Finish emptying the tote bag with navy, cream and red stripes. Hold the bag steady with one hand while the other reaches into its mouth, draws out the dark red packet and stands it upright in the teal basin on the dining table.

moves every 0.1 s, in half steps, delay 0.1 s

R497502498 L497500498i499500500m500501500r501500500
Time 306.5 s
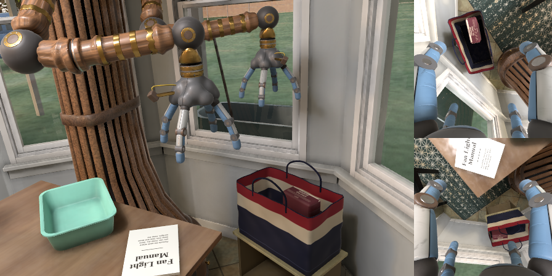C521 R486586468500600500540500592195t500390679i609500679m500609679r391500679e380521467 L553586574500600500460500408195t500610679i610500679m500390679r390500679e447520576

R508506510500504500500 L495508508t500494500i494500500m500506500r506500500
R524510522503508499500 L489520517498498499500t500488500i488500500m500512500r512500500
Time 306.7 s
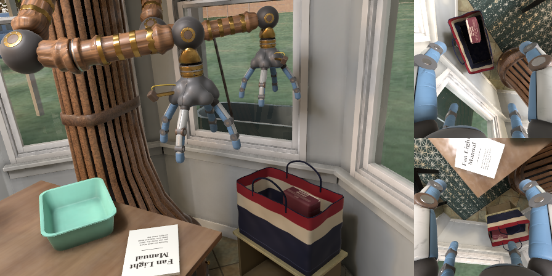C521 R486586469500600500541500591195t500390679i609500679m500609679r391500679e380521468 L553586574500600500460500408195t500609679i609500679m500391679r391500679e447520576

R540514537504516500500 L483532527497496498500t500489500i488500500m500512500r512500500
R552516549507526500500 L478542536495494497500t500492500i489500500m500511500r511500500
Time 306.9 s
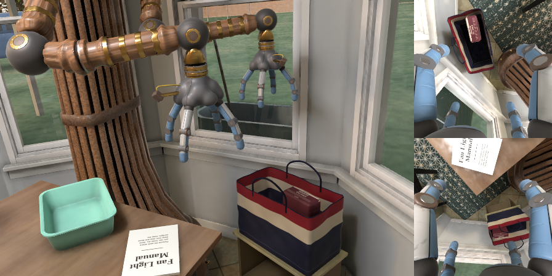C521 R490587472500600501545499589195t500390679i609500679m500609679r391500679e383522469 L552588577501600499461499408181t500600679i600500679m500400679r400500679e446521577

R555518551507530500500 L474550545493492496500t500494500i489500500m500511500r511500500
R552516549507532500500 L472554551492490495500t500495500i489500500m500511500r511500500
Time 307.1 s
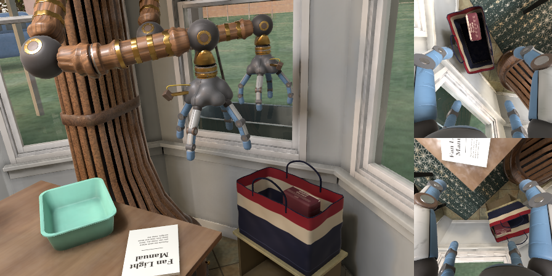C521 R497589478500600504554496584195t500390679i609500679m500609679r391500679e389525472 L550594582502600497463498407169t500596679i594500679m500406679r406500679e443524580

R548516547507534500500 L472554551490490494500t500494500i489500500m500511500r511500500
R546516543507534500500 L470554552490488494500t500493500i489500500m500511500r511500500
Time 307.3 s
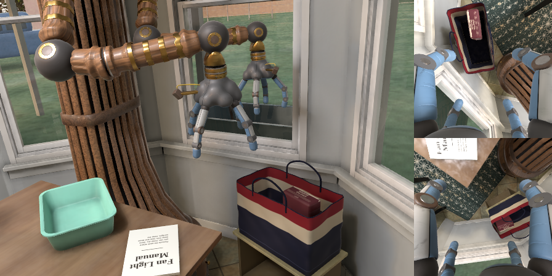C521 R503590484500600507565494576195t500390679i609500679m500609679r391500679e395528475 L547600588505600493467495406158t500592679i586500679m500414679r414500679e438526583

R546516543507532500500 L470556552492488495500t500492500i489500500m500511500r511500500
R546514543508532498500 L472556551492488495500t500491500i489500500m500511500r511500500
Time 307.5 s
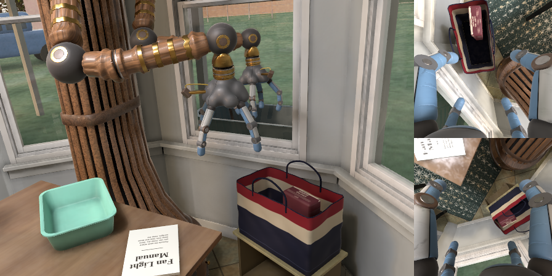C521 R507592488501600509572493569195t500390679i609500679m500609679r391500679e401531479 L545604592507599490470492405150t500589679i581500679m500419679r419500679e434528586

R546516543508532498500 L472556551490488494500t500491500i488500500m500512500r512500500
R548516544506532499500 L472556551489488495500t500491500i488500500m500512500r512500500
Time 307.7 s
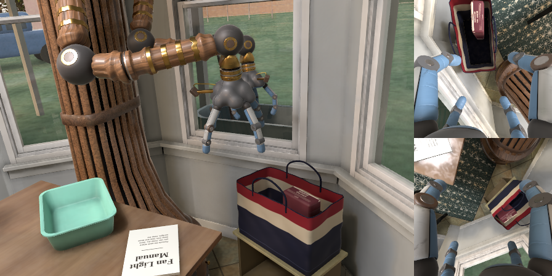C521 R514593494502599513582491556195t500390679i609500679m500609679r391500679e406533483 L541612599510598485475488404134t500581679i573500679m500427679r427500679e431529588

R553516547506532499500 L474554550490490496500t500491500i488500500m500512500r512500500
R557518552508532498500e562500525 L474550545495492497500t500491500i488500500m500512500r512500500
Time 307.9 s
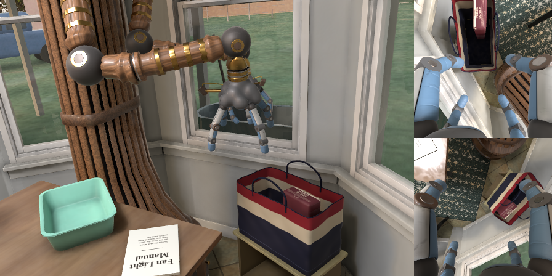C521 R520595499504599515589490545195t500390679i609500679m500609679r391500679e410534486 L539618605512597481480484403121t500576679i566500679m500435679r435500679e429530589

R552516549507526497500 L477542537497494498500t500489500i488500500m500512500r512500500
R542512538504516498500 L482532529497496498500t500488500i487500500m500513500r513500500
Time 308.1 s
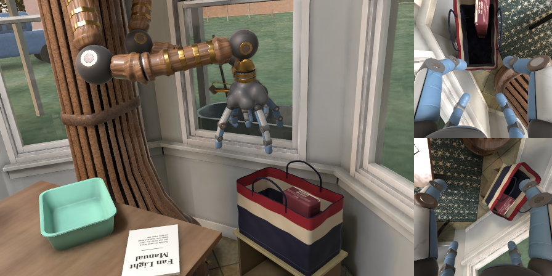C521 R527597505505598517594489533195t500390679i609500679m500609679r391500679e416535489 L536624610514597480482482403108t500570679i558500679m500442679r442500679e428530590

R526508523502510497500 L488520519t500488500i488500500m500512500r512500500
R506504509501504498500 L494508506t500487500i494500500m500506500r506500500
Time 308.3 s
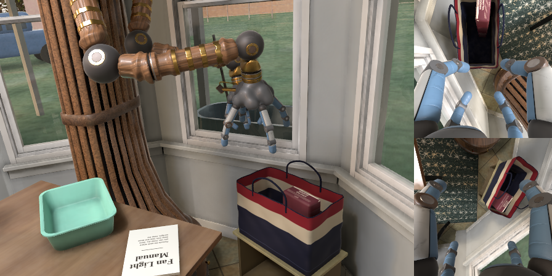C521 R531598509506598518595489529195t500390679i609500679m500609679r391500679e420535491 L535626613515597479483481403096t500564679i553500679m500447679r447500679e427531591

R498500499 Lt500487500i496500500m500504500r504500500
Lt500498499i497500499m500503499r503500499
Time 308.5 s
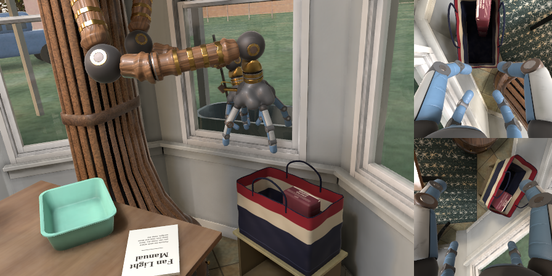C521 R532598510507598518596488527195t500390679i609500679m500609679r391500679e421535491 L535627614515597479483481403080t500553679i546500679m500454679r454500679e427531591

Lt500494497i488500496m500512496r512500496
Lt500496500i499500500m500501500r501500500
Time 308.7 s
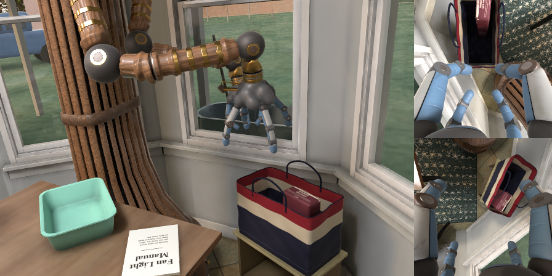C521 R532598510507598518595488527195t500390679i609500679m500609679r391500679e421535491 L535627614515597479483481403075t500551679i544500679m500456679r456500679e427531591

Lt500495500i495500499m500505499r505500499
R495504497 L497502498t500489497i486500495m500514495r514500495
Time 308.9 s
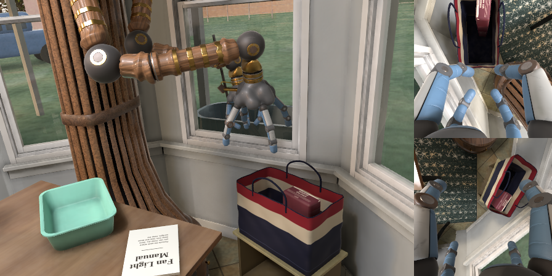C521 R532598510507598518595488527195t500390679i609500679m500609679r391500679e421535491 L535627614515597479483481403067t500546678i540500678m500460678r460500678e427531591

Lt500499500i504500501m500496501r496500501
hold
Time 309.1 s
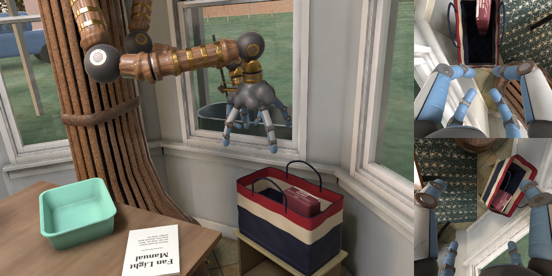C521 R532599510507598518595488527195t500390679i609500679m500609679r391500679e421535491 L535627614515597479483481403053t500540676i533500675m500467675r467500675e427531591

hold
Lt500502501
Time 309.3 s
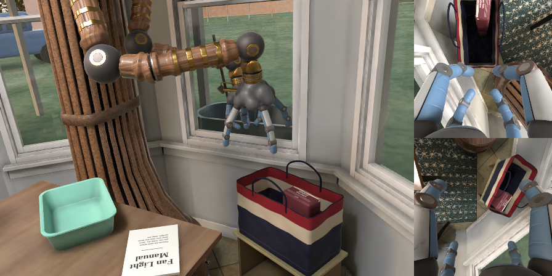C521 R532598510507598518595488527195t500390679i609500679m500609679r391500679e421535491 L535627614515597479483481403066t500544678i542500678m500458678r458500678e427531591

hold
R498500499
R502498501501502498500
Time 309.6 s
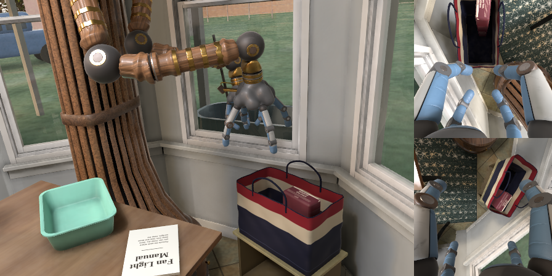C521 R532599510507598518595488527195t500390679i609500679m500609679r391500679e421535491 L535627614515597479483481403069t500545679i544500679m500456679r456500679e427531591

R508496503501504498500
R514496504499506497500e530498512
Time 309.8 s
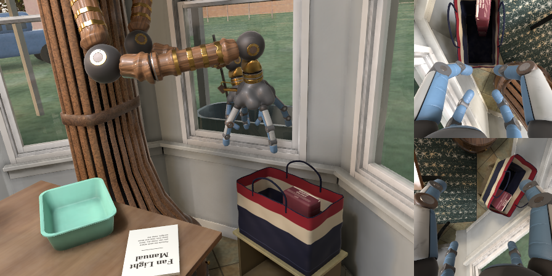C521 R533598510508598519596487527195t500390679i609500679m500609679r391500679e421535491 L535627614515597479483481403069t500545679i544500679m500456679r456500679e427531591

R520494506500508496500e533500519
R525492509502508497500e535500520
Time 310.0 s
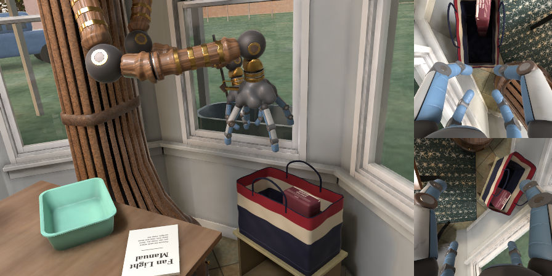C521 R535597510509598518596487525195t500390679i609500679m500609679r391500679e422535492 L535627614515597479483481403069t500545679i544500679m500456679r456500679e427531591

R529492511502510497500e538498522
R529492514502514497500e538500526
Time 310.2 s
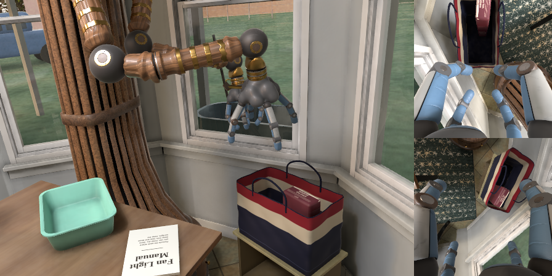C521 R538596511511598519597485521195t500390679i609500679m500609679r391500679e424535494 L535627614515597479483481403069t500545679i544500679m500456679r456500679e427531591

R531492515503514495500e537500528
R531492515503514495500e537500531
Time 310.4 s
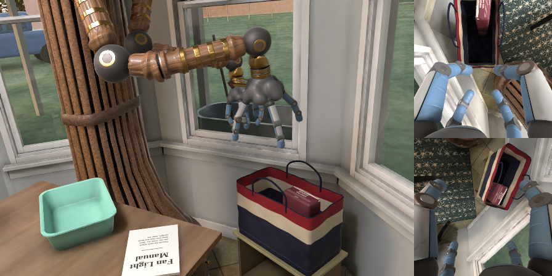C521 R542595513513597519597484516195t500390679i609500679m500609679r391500679e427536497 L535627614515597479483481403069t500545679i544500679m500456679r456500679e427531591

R530494516505516496500e538500533
R528498520505518496500e537502535
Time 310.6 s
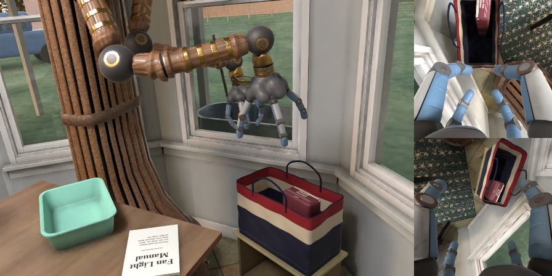C521 R546594515515597520598482510195t500390679i609500679m500609679r391500679e429536500 L535627614515597479483481403069t500545679i544500679m500456679r456500679e427531591

R528498520504518498500e534502536
R525500520504518498500e533502537
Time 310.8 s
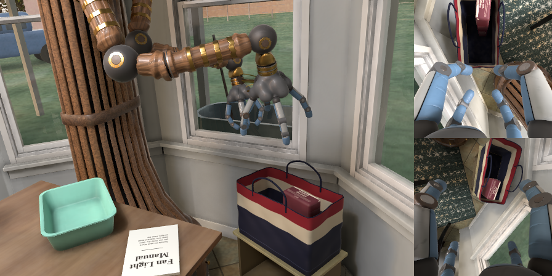C521 R550594517517596521598482503195t500390679i609500679m500609679r391500679e431537503 L535627614515597479483481403069t500545679i544500679m500456679r456500679e427531591

R519506522506518499500e529502540
R515510521506518499500e528500539
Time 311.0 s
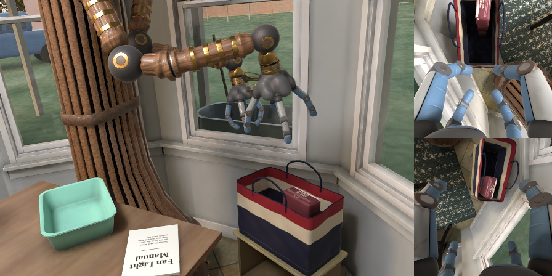C521 R553593519519596521598481496195t500390679i609500679m500609679r391500679e434538507 L535627614515597479483481403069t500545679i544500679m500456679r456500679e427531591

R513510520504518500500e526500538
R509514520506518502500e524502537
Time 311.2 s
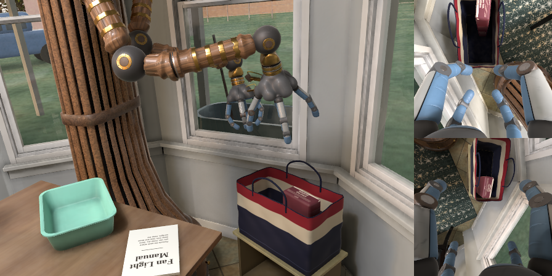C521 R555594522521595522598481489195t500390679i609500679m500609679r391500679e435539511 L535627614515597479483481403069t500545679i544500679m500456679r456500679e427531591

R504518519506516502500e521502534
R503518518503514502500e519500533
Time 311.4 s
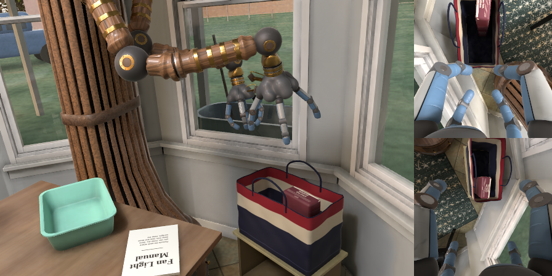C521 R556595524521595522597483483195t500390679i609500679m500609679r391500679e436539515 L535627614515597479483481403069t500545679i544500679m500456679r456500679e427531591

R499518516503514502500e517498532
R496518514505514503500e515500528
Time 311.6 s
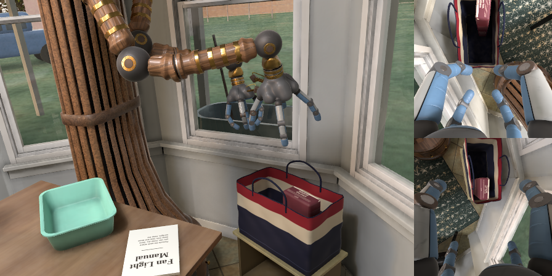C521 R557598527521595523596484476195t500390679i609500679m500609679r391500679e437540518 L535627614515597479483481403069t500545679i544500679m500456679r456500679e427531591

R495518511503512502500e516500524
R495516511502510504500e515498521
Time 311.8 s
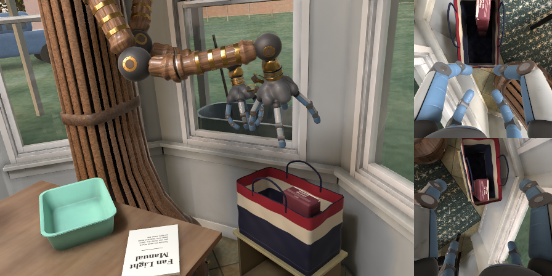C521 R557600528521595524594486470195t500390679i609500679m500609679r391500679e437541521 L535627614515597479483481403069t500545679i544500679m500456679r456500679e427531591

R495514508502508504500e516496520
R494514506502506501500e514496516
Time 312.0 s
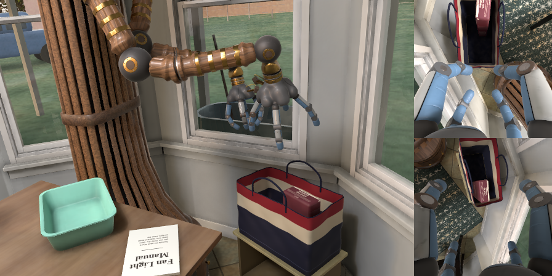C521 R557601530521595524593488466195t500390679i609500679m500609679r391500679e437541523 L535627614515597479483481403069t500545679i544500679m500456679r456500679e427531591

R494510506502504501500e513496513
R494506501
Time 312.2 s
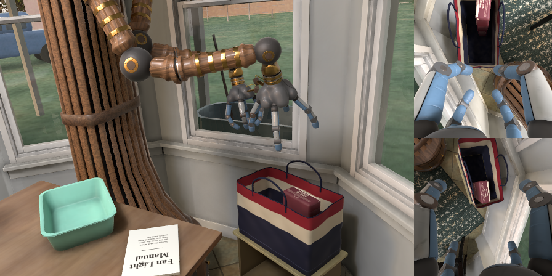C521 R557603531521595524592489463195t500390679i609500679m500609679r391500679e437541524 L535627614515597479483481403069t500545679i544500679m500456679r456500679e427531591

hold
hold
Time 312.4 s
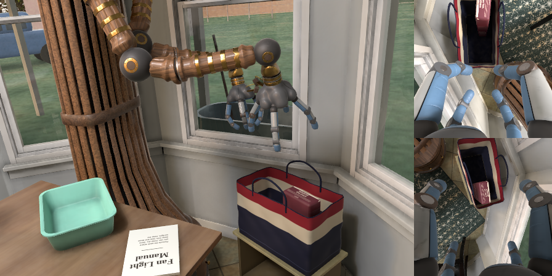C521 R557603531521595525592489463195t500390679i609500679m500609679r391500679e436541525 L535627614515597479483481403069t500545679i544500679m500456679r456500679e427531591

R498500499
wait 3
R501500498500502500500
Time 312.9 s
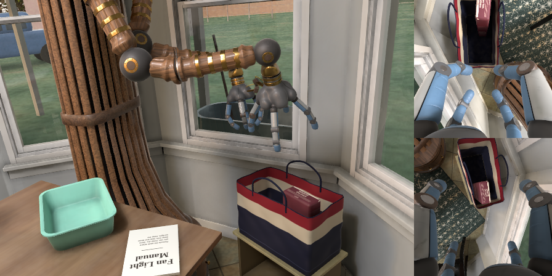C521 R557604531521595524592489463195t500390679i609500679m500609679r391500679e437541525 L535627614515597479483481403069t500545679i544500679m500456679r456500679e427531591

R506500499500506500500
R509498496501506498500e521492511
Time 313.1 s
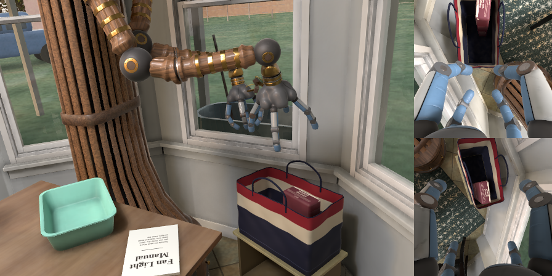C521 R557604531521595524592490462195t500390679i609500679m500609679r391500679e437541525 L535627614515597479483481403069t500545679i544500679m500456679r456500679e427531591

R514498497499508497500e524492515
R518498497499512497500e525492516
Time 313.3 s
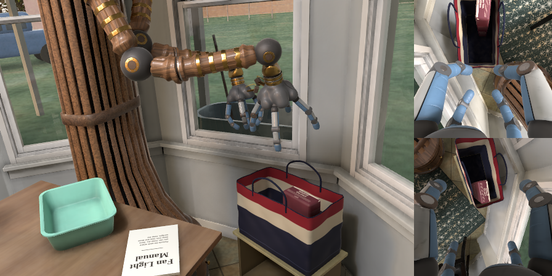C521 R558603531522595524591489460195t500390679i609500679m500609679r391500679e438541526 L535627614515597479483481403069t500545679i544500679m500456679r456500679e427531591

R520498498501514498500e529490518
R522498499501514498500e529490521
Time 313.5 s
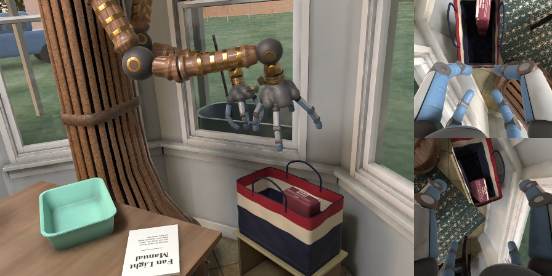C521 R561603531524594523589488456195t500390679i609500679m500609679r391500679e439541527 L535627614515597479483481403069t500545679i544500679m500456679r456500679e427531591

R525498502502514497500e530490524
R526498504502516497500e531488526
